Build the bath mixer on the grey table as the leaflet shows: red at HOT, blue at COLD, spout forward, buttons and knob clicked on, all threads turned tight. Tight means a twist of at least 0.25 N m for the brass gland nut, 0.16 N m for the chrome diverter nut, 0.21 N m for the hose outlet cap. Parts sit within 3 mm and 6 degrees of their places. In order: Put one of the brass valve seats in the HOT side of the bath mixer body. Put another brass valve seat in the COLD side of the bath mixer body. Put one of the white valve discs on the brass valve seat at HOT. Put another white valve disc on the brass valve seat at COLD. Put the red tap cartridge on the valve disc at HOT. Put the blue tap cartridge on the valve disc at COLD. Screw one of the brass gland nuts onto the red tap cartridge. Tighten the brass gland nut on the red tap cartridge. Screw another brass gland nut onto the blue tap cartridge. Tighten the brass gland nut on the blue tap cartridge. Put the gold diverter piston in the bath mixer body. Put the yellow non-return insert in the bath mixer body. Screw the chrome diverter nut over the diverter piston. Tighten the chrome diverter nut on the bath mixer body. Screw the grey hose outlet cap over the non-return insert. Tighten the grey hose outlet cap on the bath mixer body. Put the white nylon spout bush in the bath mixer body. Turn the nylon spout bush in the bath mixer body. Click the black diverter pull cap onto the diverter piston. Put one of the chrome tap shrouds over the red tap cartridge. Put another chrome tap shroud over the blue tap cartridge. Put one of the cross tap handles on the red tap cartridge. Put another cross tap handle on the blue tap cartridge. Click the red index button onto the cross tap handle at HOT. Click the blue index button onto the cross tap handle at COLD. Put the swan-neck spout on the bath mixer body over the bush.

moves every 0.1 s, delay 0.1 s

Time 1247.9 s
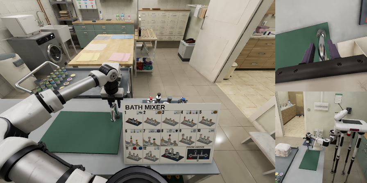C542 R465623352499600503600501498037e415563276

R500512500
R500506500
hold
hold
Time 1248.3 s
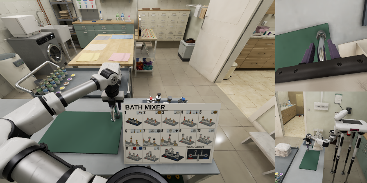C542 R465627352499600503600501498037e415565276

R500500500500500500473
hold
hold
hold
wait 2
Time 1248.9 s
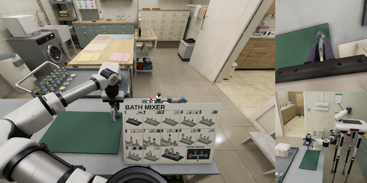C542 R465627352499600503600501498019e415565276

R500499500
R500493500
R500486500
R500479500
R500476500
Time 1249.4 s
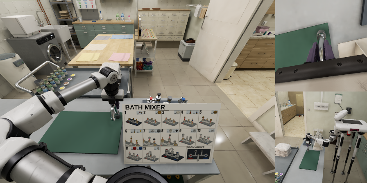C542 R465624352499600503600501498019e415564276

R500471500
R502466500
R508455501e506483504
R517448502e511478511
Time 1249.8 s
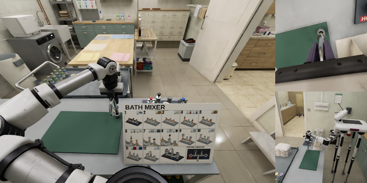C542 R466612352499600503600501498019e416559275

R532450505499501500500e517474520
R546461508
R558477510
R563491510499500500500
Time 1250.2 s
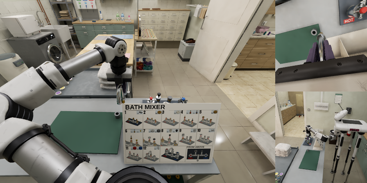C542 R480593355499600502600501497019e423549283

R566498510
R566500510
R565499510499500499500e538500543
R565500510e540511545
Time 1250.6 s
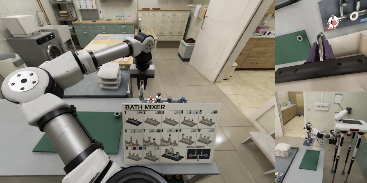C542 R506592359498600501600502497019e436544299

R565502511e544510542
R564506510e547505536
R558516509500500500500
R548527508
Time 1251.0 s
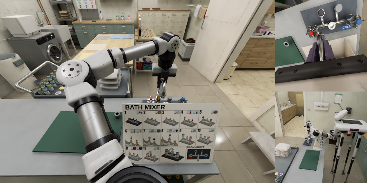C542 R532594363499600500600501497019e454546316

R530531506
R514527502
R503516500
R500506500
